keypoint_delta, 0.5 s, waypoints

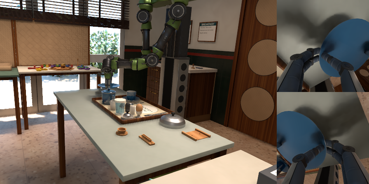R -247 376 1938, 2 97 -26, -6 26 96, 0, tips 0 -5 143, 12 12 147, -12 12 147. L -237 376 1766, -1 97 25, -5 -25 97, 0, tips 0 4 143, 12 -13 146, -12 -13 146. Base. Camera 448, 1 23 97, 100 -5 0

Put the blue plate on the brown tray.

R523438343520500505511500503t500503499i500494497m500494498 L580438355481500497491500499t500498499i500506498m500506498 B500500500
